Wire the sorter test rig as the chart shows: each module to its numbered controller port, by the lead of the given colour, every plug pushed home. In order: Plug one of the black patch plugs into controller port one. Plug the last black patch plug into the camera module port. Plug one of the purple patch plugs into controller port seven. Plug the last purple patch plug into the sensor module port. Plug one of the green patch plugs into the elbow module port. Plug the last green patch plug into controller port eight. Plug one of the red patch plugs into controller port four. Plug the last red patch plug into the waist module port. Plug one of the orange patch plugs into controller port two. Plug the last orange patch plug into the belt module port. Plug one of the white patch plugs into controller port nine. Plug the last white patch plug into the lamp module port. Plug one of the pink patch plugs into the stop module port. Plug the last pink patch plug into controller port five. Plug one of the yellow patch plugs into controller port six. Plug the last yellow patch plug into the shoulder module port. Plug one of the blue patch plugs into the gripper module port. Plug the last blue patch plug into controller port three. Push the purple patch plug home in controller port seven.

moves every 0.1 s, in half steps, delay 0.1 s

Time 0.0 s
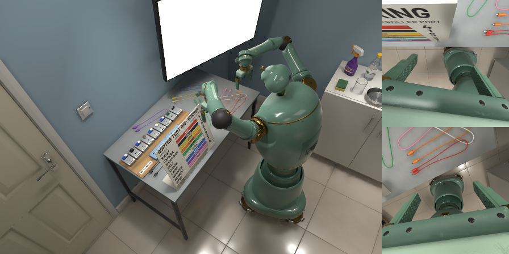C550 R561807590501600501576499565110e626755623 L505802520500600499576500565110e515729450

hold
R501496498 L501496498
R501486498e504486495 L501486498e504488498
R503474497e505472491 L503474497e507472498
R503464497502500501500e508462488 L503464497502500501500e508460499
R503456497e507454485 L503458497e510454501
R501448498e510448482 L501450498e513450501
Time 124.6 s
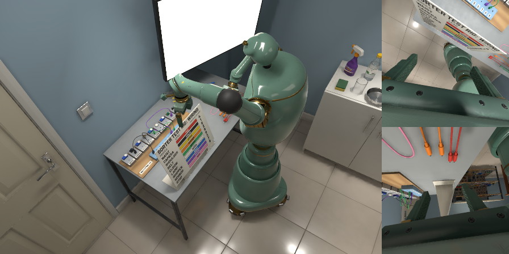C550 R530845578459562433588508453066e601763645 L472749473501600500532500595110e520674423

R507556474485516495500
R494546482
R495526490
R500508497500500500500
hold
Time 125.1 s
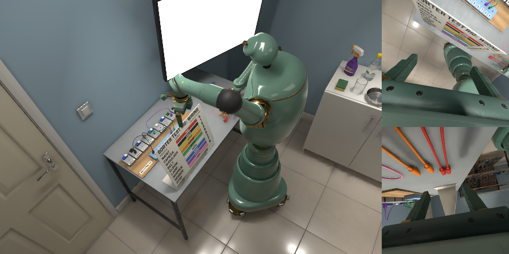C550 R531856573454557432583501444066e603776639 L472749473501600500532500595110e520674423

R500498500
hold
R500502500500500500460
R500512500500500500460
R500522500498498499460
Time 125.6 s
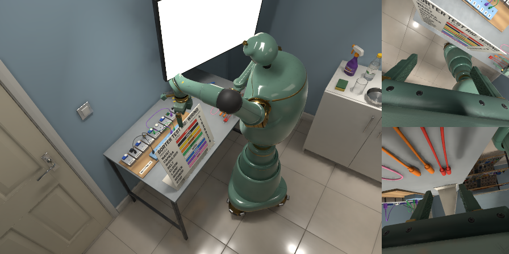C550 R531857573454557432583500444039e604776639 L472749473501600500532500595110e520674423

R498530499498498499482
R497532500
R500530500
R501526498
R500524500
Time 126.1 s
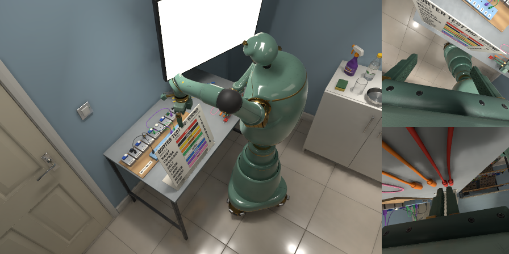C550 R531864573455557431583499445006e603782635 L472749473501600500532500595110e520674423

R500518500501500498508
R500510500
R503504497500500500508
R502500494
R502500491500500500506
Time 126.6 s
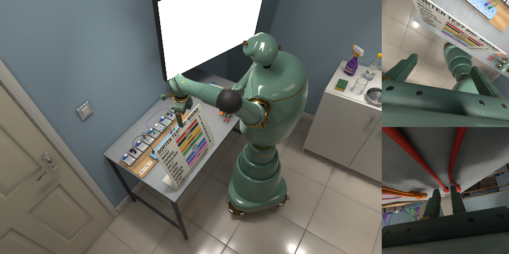C550 R531868573455557431583499445021e603785633 L472749473501600500532500595110e520674423

R498502487
R494502482
R490500478
R486502477500500500494
R488502487
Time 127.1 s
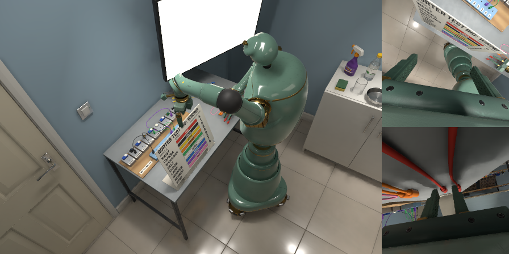C550 R530868569455557431583499445027e601786632 L472749473501600500532500595110e520674424

R493500496
hold
hold
hold
hold
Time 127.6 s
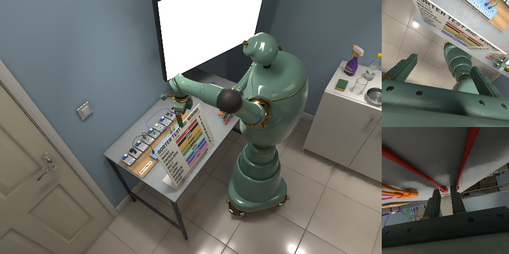C550 R528868568455557431583499445021e599787632 L472749473501600500532500595110e520674423

hold
R500504500500492500500
R497506500500486500479
R497504500
R501504498501496498500
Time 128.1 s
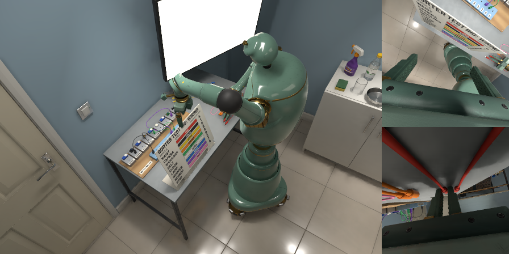C550 R528868568459557428587499450011e598787631 L472749473501600500532500595110e520674423

hold
hold
hold
hold
hold
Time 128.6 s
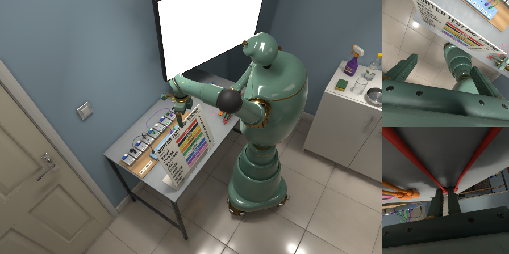C550 R528868568460557428587499451011e597787632 L472749473501600500532500595110e520674424

hold
hold
hold
hold
R501498498
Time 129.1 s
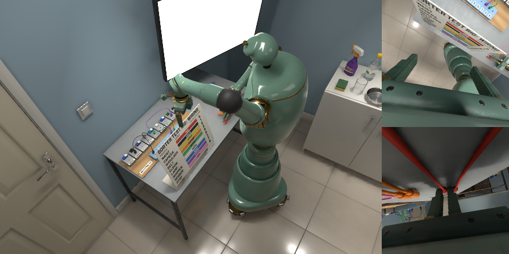C550 R528868568460557428587499451011e597787632 L472749473501600500532500595110e520674423

R503476503
R503448508503496500500
R509426511512478495500
R512418513523458488500e451414553
R510422522533448486500e446422541
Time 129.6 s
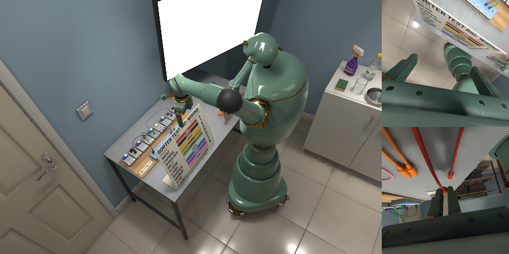C550 R529859569465561429590500456011e595778638 L472749473501600500532500595110e520674423

R502436528540446487500
R487448536542444491500
R475456541544444496500
R462466547545446500500
R454476547546448505500
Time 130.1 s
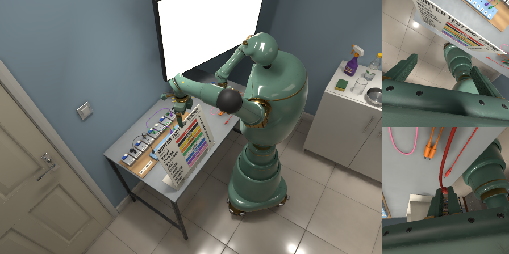C550 R526842579504587451600500508011e580763644 L472749474501600499532500595110e520674424

R448480548546448511500
R444482552548450515500
R438482553548452521500
R434482554547454525500
R427478556546458529500
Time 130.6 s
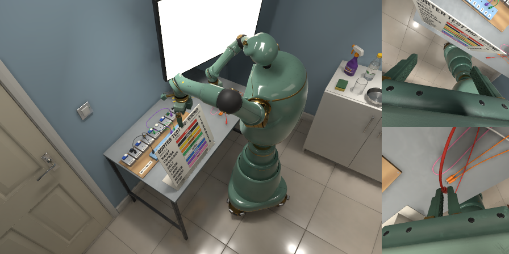C550 R513837591505599489588500548011e563758641 L472749473501600499532500595110e520674424

R427478553542462531500
R453484533527476521500
hold
R497498500503498503500
hold
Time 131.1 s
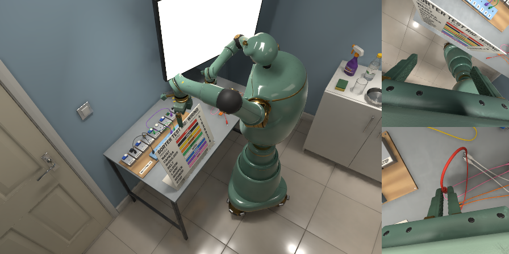C550 R499833601485597517573500569011e559757639 L472749473501600500532500595110e520674423

hold
hold
hold
R503500500
R503502500
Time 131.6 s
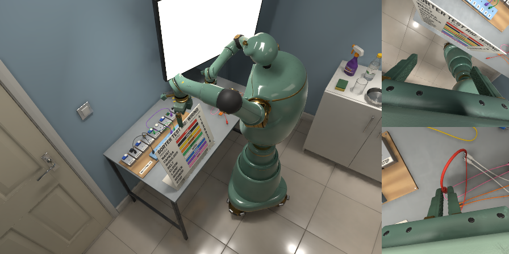C550 R499833601485597517573500569011e558757639 L472749473501600500532500595110e520675423

hold
hold
hold
B501500503
B504502512
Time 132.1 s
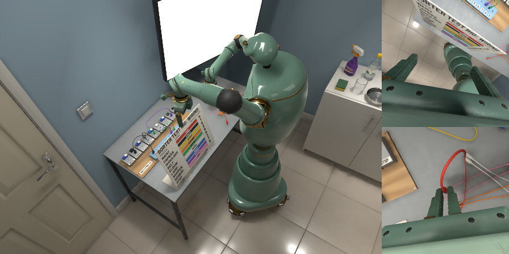C550 R500834601485597517573500569011e559757639 L472749473501600500532500595110e520675423

B508504525
B512506539
B515508551
B518510560
B521511567
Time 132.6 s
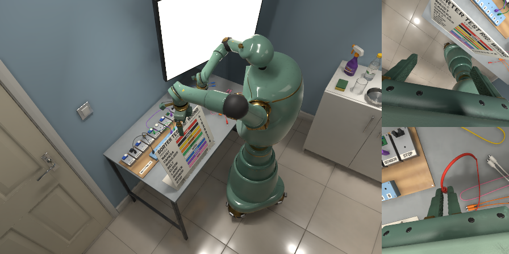C550 R482834588482597514563500578011e539757635 L471749458501600500519500598110e525674416

B523512573
B523513576
B523513575
B522513572
B521512568
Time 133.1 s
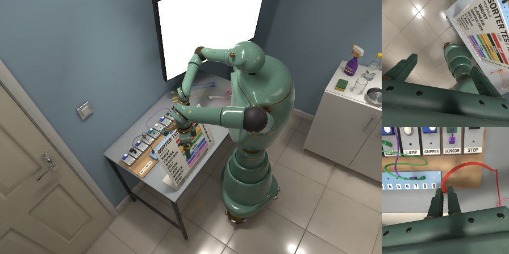C550 R454834558480597510542499591011e495757615 L475749429501600500495500600110e539675401

B518510559
B515508549
B511506537
B508504524
hold
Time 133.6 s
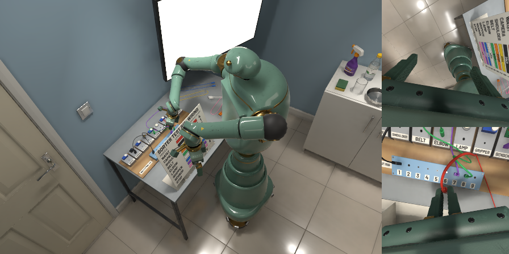C550 R437834527478597506522499598011e466757593 L485749405501600500474500597110e552675391

hold
hold
hold
hold
hold
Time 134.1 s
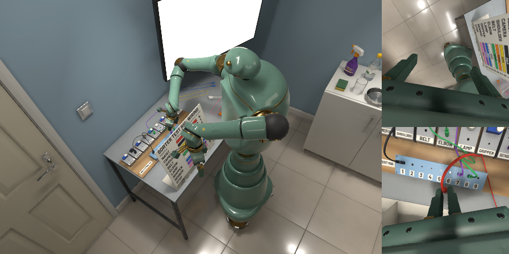C550 R437833526478597505521500598011e464757591 L485749405501600500473500596110e553674391

hold
hold
R454486498505488525500
R410480494508478549500
R408510484508482552500
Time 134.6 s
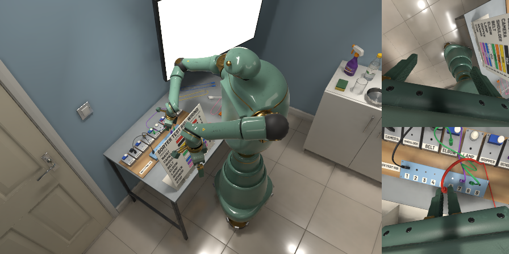C550 R430832525466594506516500599011e464757590 L485749405501600500473500596110e553675391

R433552479506488545500
R473574479502494528500
R507576480e505546467
R520564483e504534471
R519550487e506528478
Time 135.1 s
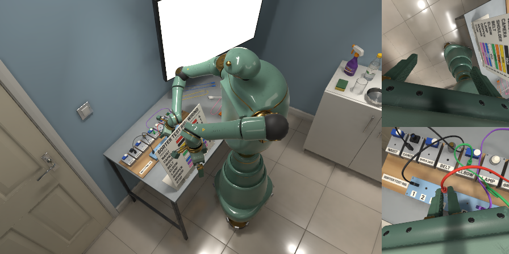C550 R420847520443582505509500600011e464768582 L485749405501600500473500596110e553675391

R512528495e505516488
hold
R503500500
R501500498502500501500
hold
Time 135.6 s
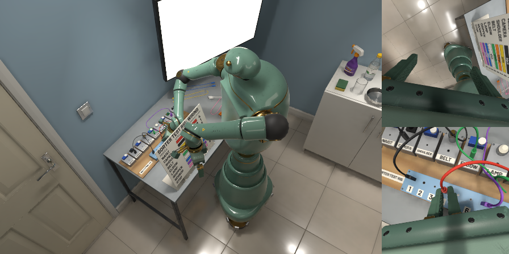C550 R422852519443582505509500600011e465771580 L485749405501600500473500596110e553674391

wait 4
R500498500
hold
hold
hold
R496504502498500499500
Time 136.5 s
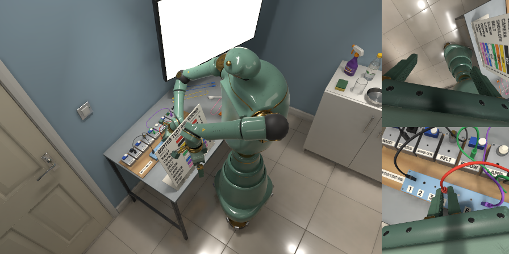C550 R422852519442582505509500600011e465772579 L485749405501600500473500596110e553674391

R492508501
R494512500497500500500
R498512499
R500512500
R500512500
